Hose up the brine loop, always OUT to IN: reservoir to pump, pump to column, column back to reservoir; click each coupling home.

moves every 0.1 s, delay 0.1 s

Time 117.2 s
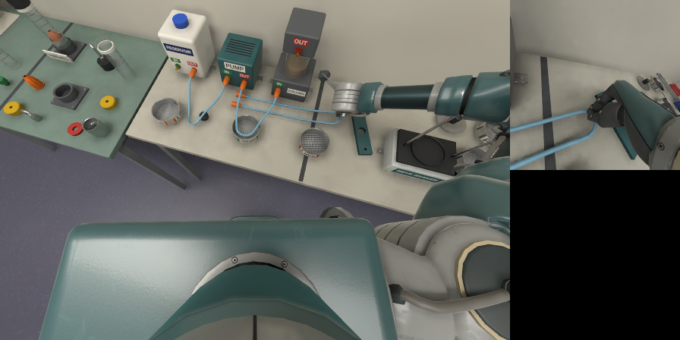C572 R581648355502600506580495560000t515539626i522546624m506553626r490540559l479540554e607553292

R556482498492501498500r500501498l500501498e518493471
R556481500492503499500
R556481502492504499500r499501499l500501499
R556480503491505500500l500501499
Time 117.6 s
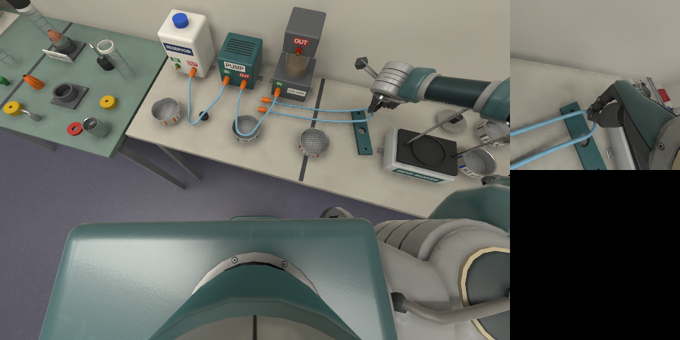C572 R606640355504600494581500558000t515539626i522546624m506553626r490541557l479541552e615549279

R556480504490505500500r499501499
R556481504491505501500r500502499
R556483502491505501500
R557487499492504501500e495499510
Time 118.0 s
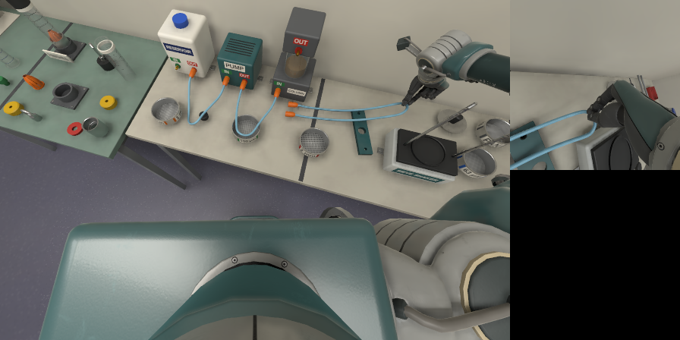C572 R631632356501598480585509551000t515539626i522546624m506553626r490543556l478542551e616547276

R557493496494503501500e494501512
R557501490496500502500
R555508486499498502500
R549516481502496501500
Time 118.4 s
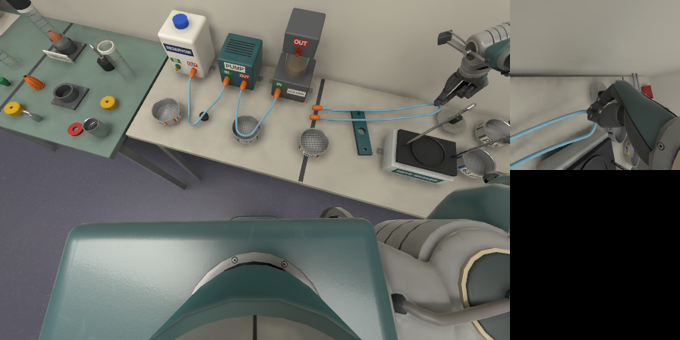C572 R656632354497596472586517548000t515539626i522546624m506553626r490543556l478542551e614548280

R540521479503494501500
R530520481504494501500i500499499
R519515486503495501500
R509508492502497500500
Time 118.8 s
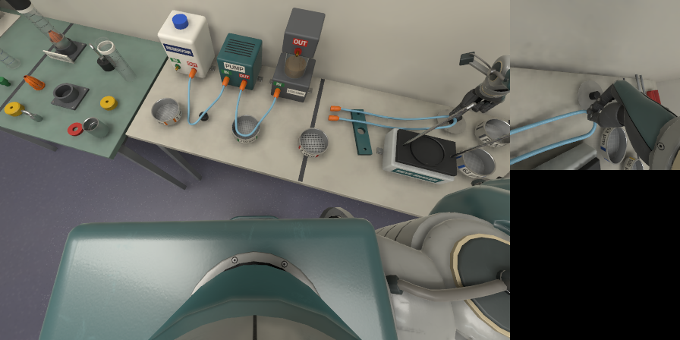C572 R672641347496597476582517555000t515539626i522546624m506553626r490543556l478542551e614555279

Rm500491496
hold
hold
hold
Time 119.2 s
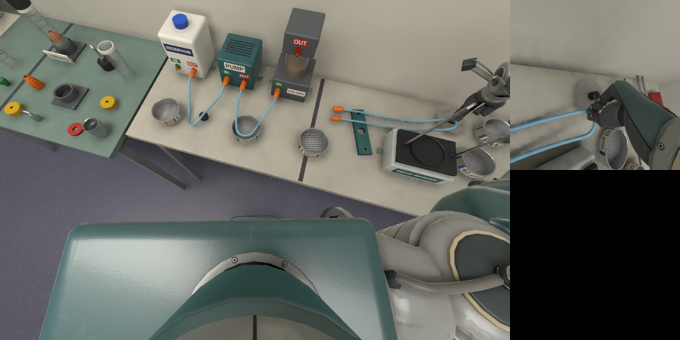C572 R674642346497597477581516557000t515539626i522546624m507552627r490543556l478542551e615557278

hold
R497498497t501518494
hold
R497497497
